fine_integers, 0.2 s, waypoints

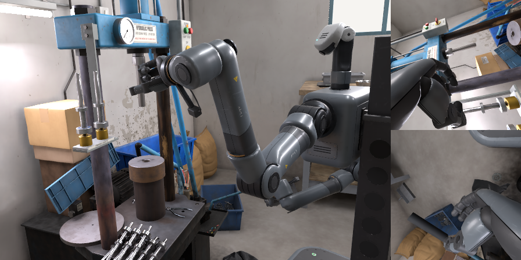R 364 -102 513, 79 -61 0, -13 -16 -98, 45, tips 17 16 123, 26 77 125, 6 78 125, -15 78 121. L 310 681 1091, 86 41 -31, -49 84 -24, 18, tips 17 -23 108, 26 -70 109, 6 -44 75, -13 -40 67. Base. Camera -315 1150 1168, 66 -71 -24, -74 -67 -4
36361,-10188,51288,-10244,16377,-18155,4545,1660,1574,12332,2632,7744,12459,560,7794,12470,-1534,7782,12134,31032,68115,109106,-6482,17685,1311,1760,1746,-2298,10771,2607,-7004,10933,560,-4411,7491,-1310,-4027,6675,0,0,0

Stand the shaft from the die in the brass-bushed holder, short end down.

done
